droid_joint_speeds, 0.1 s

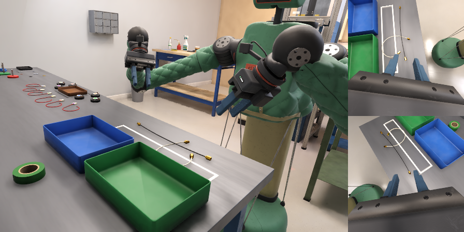R joints 45 51 -27 124 -98 82 -13, 694 -211 151, 34 58 -74, 91 -40 11, 40. L joints 52 40 -30 110 -85 98 -53, 726 178 155, -2 -62 -79, -94 28 -20, 40. Torso joints 561. Camera 1227 453 329, -69 -64 -34, -69 72 7

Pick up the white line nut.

[0.22, -0.16, -0.26, -0.23, 0.06, 0.31, -0.28, 0.64, 0.45, -0.01, -0.71, -0.26, 0.14, 0.06, -0.52, 0.64, -0.008]
